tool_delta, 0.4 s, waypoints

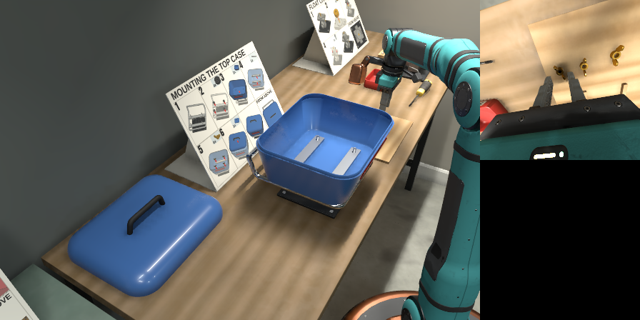R 487 736 1282, 0 100 -1, -55 -1 -84, 30. Camera 786, 0 60 80, 100 0 0

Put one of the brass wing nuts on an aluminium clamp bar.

R500500536
